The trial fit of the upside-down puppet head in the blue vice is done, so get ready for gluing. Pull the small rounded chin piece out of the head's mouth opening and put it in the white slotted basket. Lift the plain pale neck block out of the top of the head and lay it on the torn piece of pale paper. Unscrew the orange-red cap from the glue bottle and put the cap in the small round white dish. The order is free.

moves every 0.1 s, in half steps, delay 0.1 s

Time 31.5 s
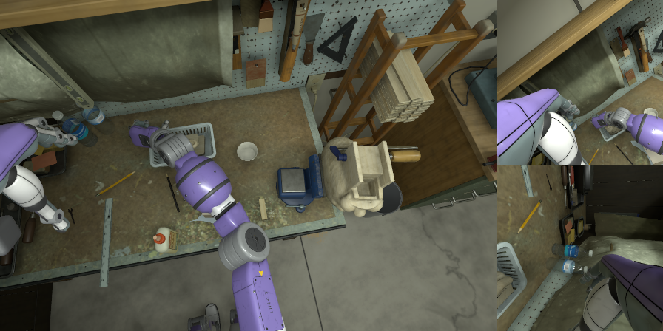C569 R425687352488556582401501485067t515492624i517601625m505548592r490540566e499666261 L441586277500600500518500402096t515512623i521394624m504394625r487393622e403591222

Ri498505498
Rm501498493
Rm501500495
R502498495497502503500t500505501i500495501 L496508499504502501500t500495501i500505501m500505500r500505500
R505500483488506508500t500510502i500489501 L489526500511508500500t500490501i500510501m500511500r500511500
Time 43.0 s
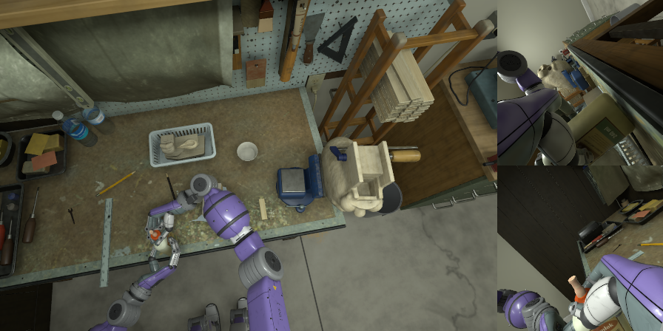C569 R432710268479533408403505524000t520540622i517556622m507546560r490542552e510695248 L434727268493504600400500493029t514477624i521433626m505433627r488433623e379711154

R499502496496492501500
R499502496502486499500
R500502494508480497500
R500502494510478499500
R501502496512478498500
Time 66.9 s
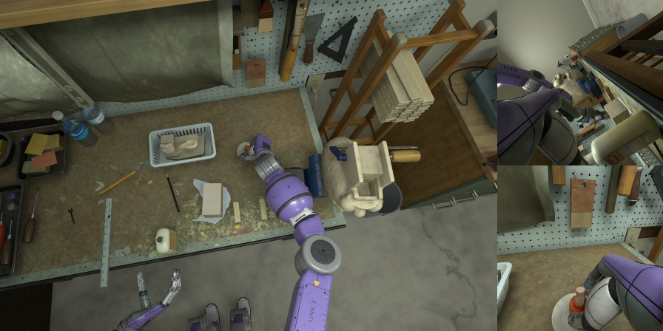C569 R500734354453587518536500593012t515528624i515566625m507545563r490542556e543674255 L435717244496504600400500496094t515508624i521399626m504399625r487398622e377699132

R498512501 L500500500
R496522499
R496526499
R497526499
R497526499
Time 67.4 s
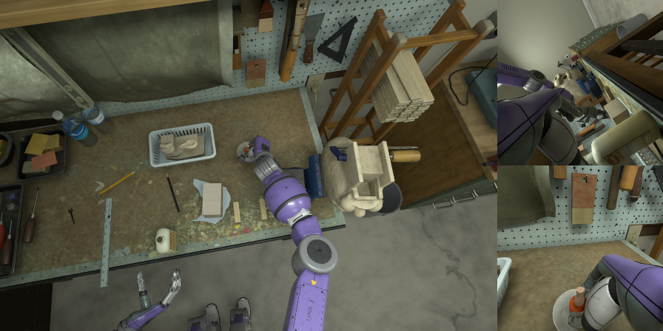C569 R499738354454587518536500593012t515528624i515566625m507545563r490542556e540677255 L435717244496504600400500496094t515508624i521399626m504399625r487398622e377699132

R498524501
R498512501
hold
R500500500
hold
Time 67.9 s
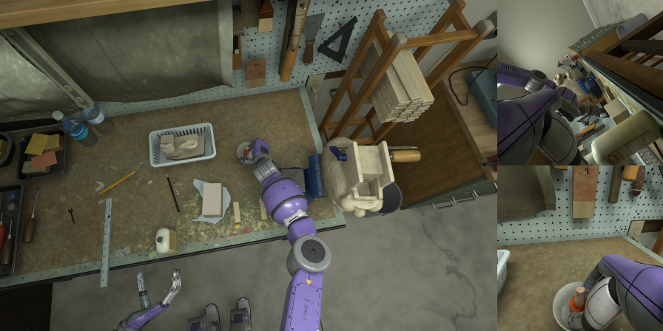C569 R499742354454587518536500593012t515528624i515566625m507545563r490542556e538678255 L435717244496504600400500496094t515508624i521399626m504399625r487398622e377699132

Rt501513497i502487497r500501499
Rt500504499i500496499r500501500
R500498500t500499500i500501500r500499500
R500496500t500499500i500501500r500499501
Rt500498500i500501500
R500496500i500501500
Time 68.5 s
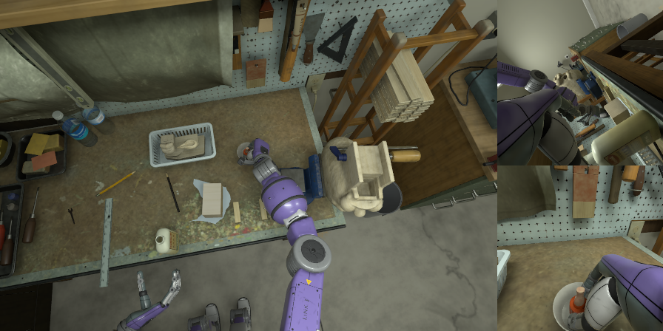C569 R499742354454587518536500593015t515526624i515568625m507545563r490542556e538678255 L435717244496504600400500496094t515508624i521399626m504399625r487398622e377699132

R500492500
R500484500
R500476500t500499500m500499503r500499502
R500466500m500499506r500499505
R500458500r500498506e520476503
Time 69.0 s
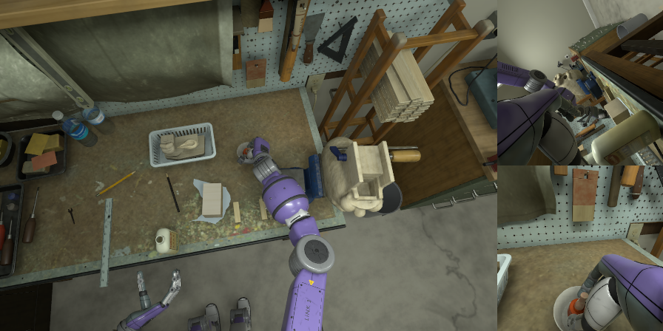C569 R499738354454587518536500593017t515525624i515569625m507544564r490541558e541676255 L435717244496504600400500496094t515508624i521399626m504399625r487398622e377699132

R500446500m500500506r500499506e522470503
R502438499m500500505r500500504e524470502
R511434496m499500505r500500503e533470497
R522436490m499500502e540470492
R529442487m500500502
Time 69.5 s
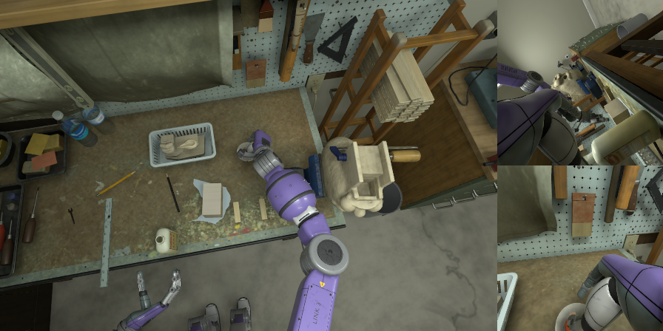C569 R501722353454587518537500593017t515524624i515569625m506543573r490540565e549668255 L435717244496504600400500496094t515508624i521399626m504399625r487398622e377699132

R531452487
R524470489
R515480495
R508492497
hold
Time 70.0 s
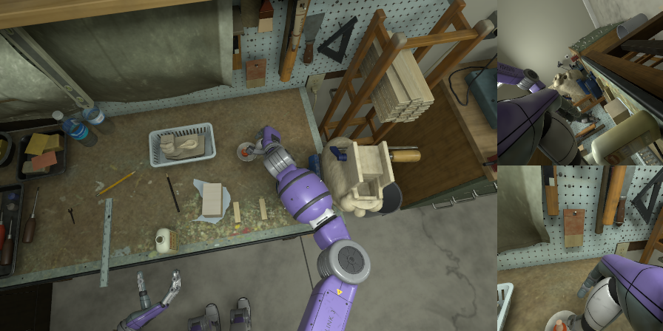C569 R507713351454587518536500593017t515524624i515569625m507543574r490540566e555664252 L435717244496504600400500496094t515508624i521399626m504399625r487398622e377699132

hold
hold
hold
hold
hold
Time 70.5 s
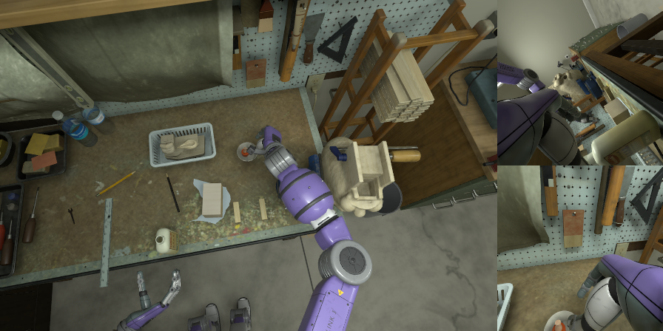C569 R507713351454587518536500593017t515524624i515569625m507543574r490540566e555664252 L435717244496504600400500496094t515508624i521399626m504399625r487398622e377699132

hold
hold
hold
hold
hold
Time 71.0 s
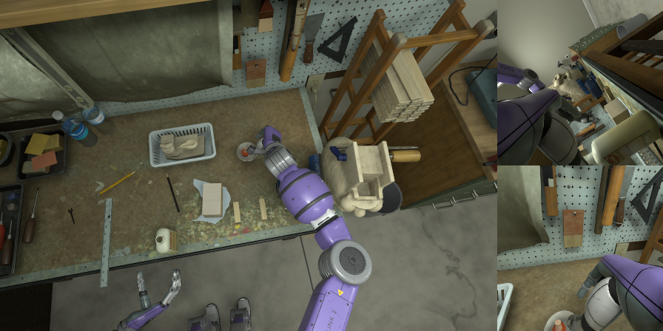C569 R507713351454587518536500593017t515524624i515569625m507543574r490540566e555664252 L435717244496504600400500496094t515508624i521399626m504399625r487398622e377699132

done
